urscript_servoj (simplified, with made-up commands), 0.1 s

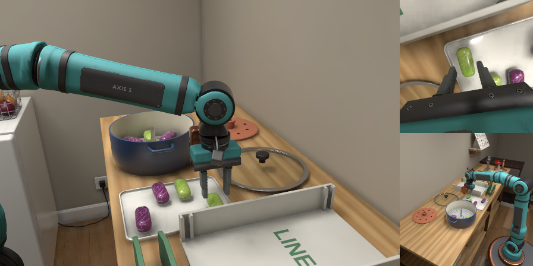R joints 33 4 99 0 76 -105, 593 -347 921, 0 0 -100, -95 30 0, 44. Camera 192 -942 1381, 48 79 -39, 85 -53 -2
servoj([0.5765, 0.0708, 1.7327, -0.0028, 1.3324, -1.8406])
rq_move(154)

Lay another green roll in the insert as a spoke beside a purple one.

servoj([0.5755, 0.0714, 1.7376, -0.0027, 1.3270, -1.8395])
